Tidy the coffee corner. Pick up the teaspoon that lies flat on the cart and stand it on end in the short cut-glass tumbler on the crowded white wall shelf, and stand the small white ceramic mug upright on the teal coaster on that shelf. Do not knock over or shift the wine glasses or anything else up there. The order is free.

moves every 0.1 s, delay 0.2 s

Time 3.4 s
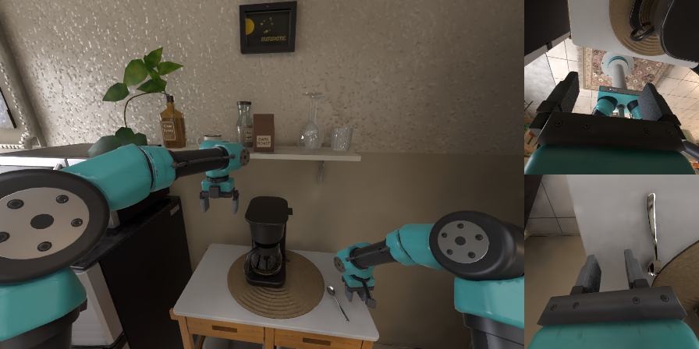C518 R589669374500600500400500494040 L465577383500600500599500489094

R479506474500493500500
R483504480500494500500
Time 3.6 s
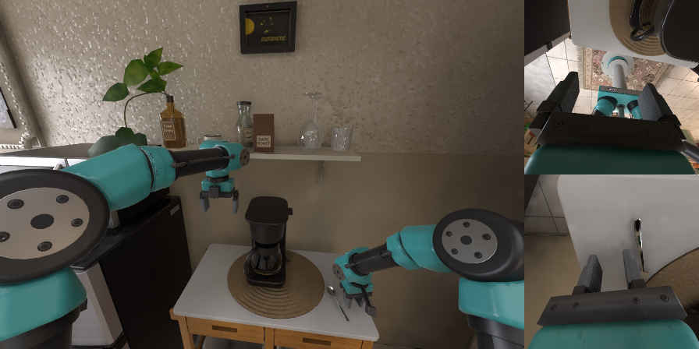C518 R584670368500600500401500488036 L465577383500600500599500489094

R489503486500496500500
R495502493
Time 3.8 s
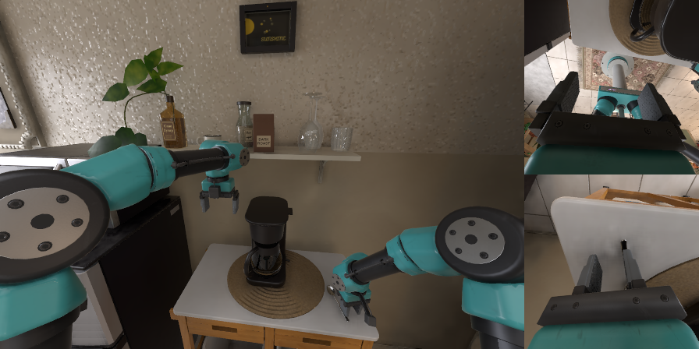C518 R580672363500600500401500483036 L465577383500600500599500489094

R498501498
hold
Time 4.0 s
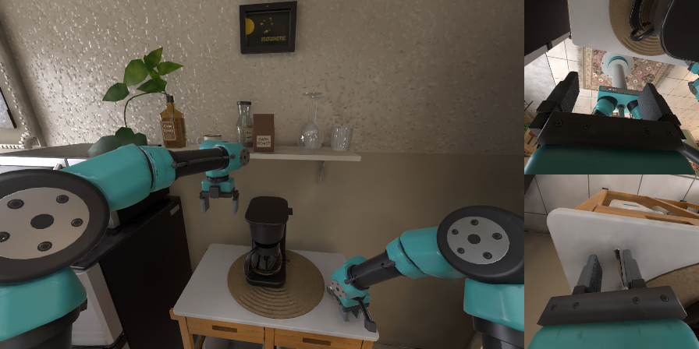C518 R578672361500600500402500481036 L465577383500600500599500489094

hold
hold
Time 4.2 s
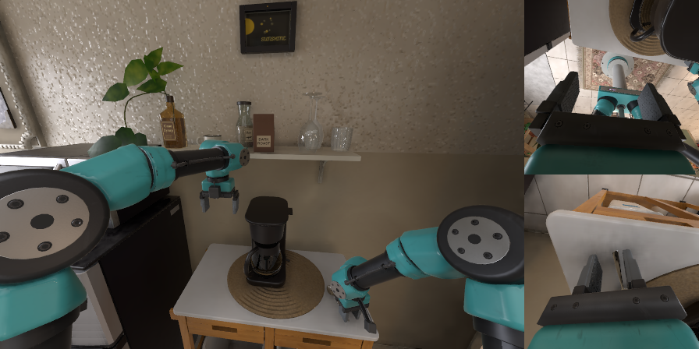C518 R578672360500600500402500481036 L465577383500600500599500489094

R500501499500500500492
R499503499
R499505499
R499505499
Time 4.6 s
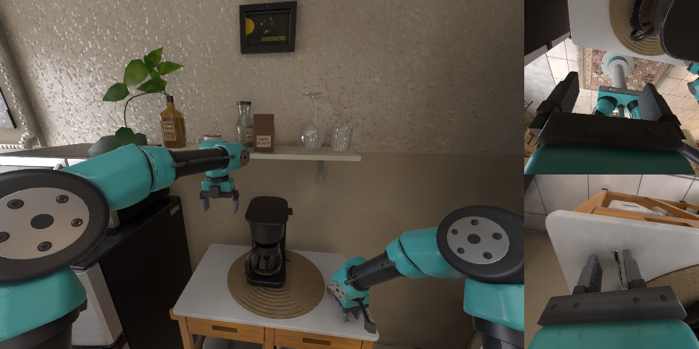C518 R578672360500600500402500481036 L465577383500600500599500489094

R499505499
R498505499
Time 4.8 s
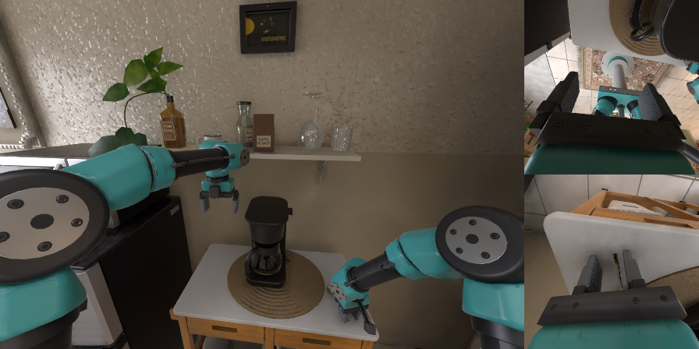C518 R577674360500600500402500481034 L465577383500600500599500489094

R498505499
R499505498
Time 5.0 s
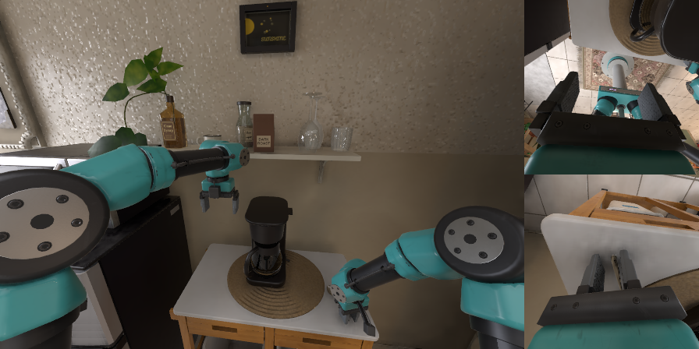C518 R577675360500600500402500481028 L465577383500600500599500489094

R500500500
hold
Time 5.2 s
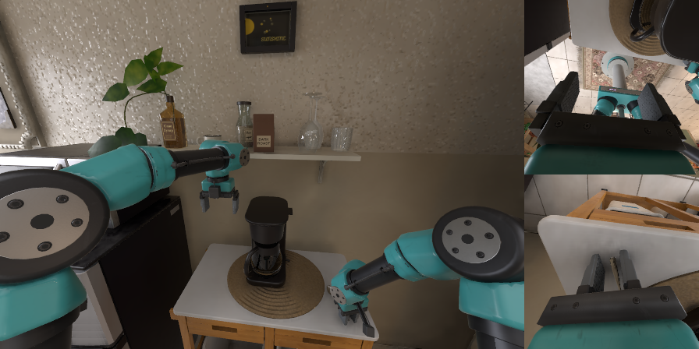C518 R577675360500600500402500481027 L465577383500600500599500489094

hold
hold
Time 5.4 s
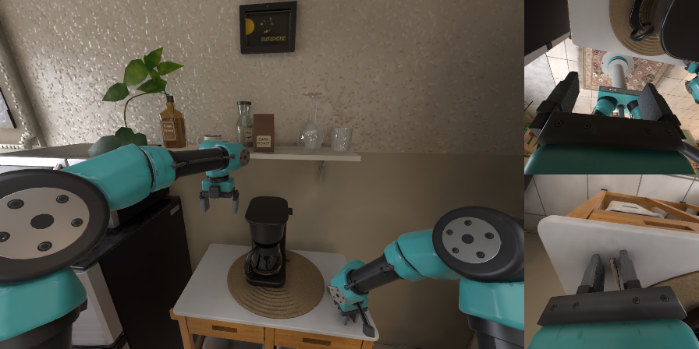C518 R577675360500600500402500481028 L465577383500600500599500489094

hold
hold
